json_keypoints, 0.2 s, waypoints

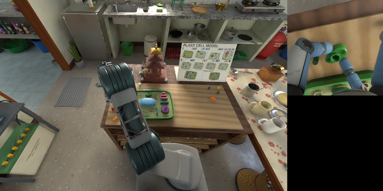R 486 359 54, 0 0 -100, 51 -86 0, 26, tips 0 -20 158, 118 0 144, 0 25 157, -117 0 144. Base. Camera 14 163 741, 60 0 -80, 0 -100 0
{"arm": {"points": [486.1, 358.7, 174.5, 474.5, 378.9, 54.5, 498.3, 339.2, 54.5], "thumb": [0.0, -20.0, 157.6], "index": [118.0, 0.0, 143.5], "middle": [0.0, 25.3, 157.2], "ring": [-116.5, 0.0, 144.5]}, "base": [0.0, 0.0, 0.000]}

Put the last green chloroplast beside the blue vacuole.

{"arm": {"points": [474.0, 331.9, 203.3, 464.1, 344.4, 83.4, 484.4, 320.2, 83.3], "thumb": [0.0, -17.1, 156.4], "index": [116.3, 0.0, 144.4], "middle": [0.0, 20.5, 156.0], "ring": [-111.5, 0.0, 147.5]}}
